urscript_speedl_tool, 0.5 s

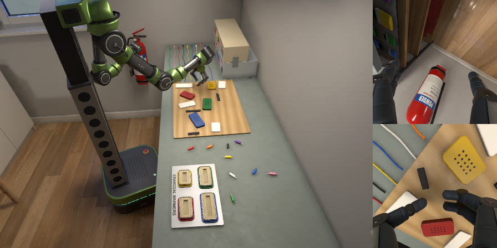R 38 898 1436, 1 100 0, 77 -1 -63, 26, tips 0 -22 129, 12 21 130, -12 21 131. L -429 948 1726, 18 88 44, -89 33 -30, 126, tips 0 75 145, 12 -74 147, -12 -74 147. Base. Camera 1813, -4 67 75, 100 6 0

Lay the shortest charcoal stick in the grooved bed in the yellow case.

speedl(in_tool([0.030, -0.023, 0.003, 0.00, -0.01, -0.10]), a=5) # right
rq_move(203) # right
set_thumb([0.000, 0.000, 0.000]) # right
set_index([0.000, 0.000, 0.000]) # right
set_middle([0.000, 0.000, 0.000]) # right
speedl(in_tool([-0.001, 0.000, 0.000, 0.00, 0.00, 0.00]), a=5) # left
rq_move(0) # left
set_thumb([0.000, 0.000, 0.000]) # left
set_index([0.000, 0.000, 0.000]) # left
set_middle([0.000, 0.000, 0.000]) # left
set_base([0.000, 0.000, 0.000])
